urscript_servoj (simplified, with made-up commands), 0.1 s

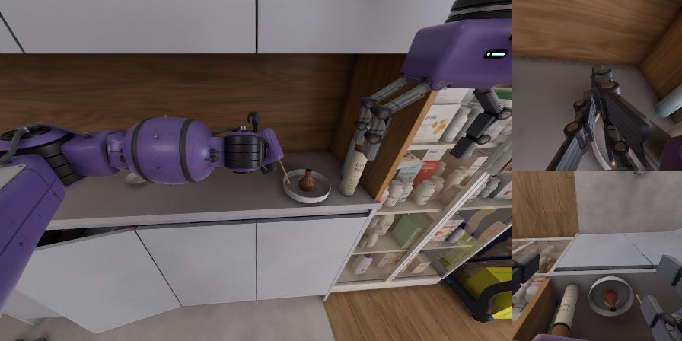R joints 152 84 -89 108 -59 102 -122, 501 -186 300, 0 0 -100, 0 100 0, 128. L joints 105 67 -68 122 25 -70 -65, 714 49 180, 90 -18 -41, 6 -86 51, 4. Torso joints 364. Camera 209 16 436, 81 15 -56, 18 -98 0
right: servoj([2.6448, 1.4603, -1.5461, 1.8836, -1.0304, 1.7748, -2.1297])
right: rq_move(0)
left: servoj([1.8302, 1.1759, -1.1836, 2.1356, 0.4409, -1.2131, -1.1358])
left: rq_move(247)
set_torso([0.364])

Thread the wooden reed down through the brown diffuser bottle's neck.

left: servoj([1.8108, 1.1758, -1.2073, 2.1357, 0.2727, -1.0731, -1.2145])
left: rq_move(255)
